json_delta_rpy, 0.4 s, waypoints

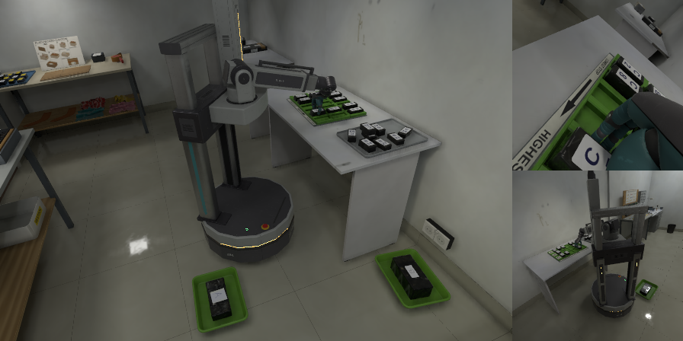R 366 383 769, -1 0 -100, -62 79 1, 40, tips 15 17 122, 20 72 123, 4 71 122, -13 71 119, -28 68 108. Base. Camera 701 -1399 1587, -33 75 -57, 93 35 -8

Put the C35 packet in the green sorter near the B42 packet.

{"arm": {"position": {"x": 0.4, "y": -0.9, "z": -0.2}, "grip": 0.45, "thumb": {"thumb_x": 0.0, "thumb_y": -1.1, "thumb_z": 0.0}, "index": {"index_x": 0.0, "index_y": 1.2, "index_z": 0.1}, "middle": {"middle_x": 0.0, "middle_y": 1.2, "middle_z": 0.1}, "ring": {"ring_x": 0.0, "ring_y": 1.1, "ring_z": 0.0}, "little": {"little_x": 0.0, "little_y": 1.0, "little_z": 0.0}}}
